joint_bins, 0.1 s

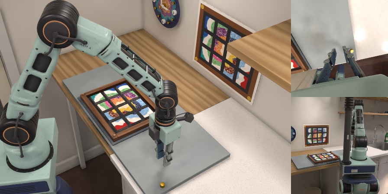R joints 1 23 -5 114 3 43 -33, 468 -38 93, 1 1 -100, 42 -91 0, 28. Torso joints 419. Base. Camera 305 -756 1000, 11 75 -65, 99 -14 0

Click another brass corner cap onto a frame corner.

135 129 127 128 129 127 119 52 128 128 128 128
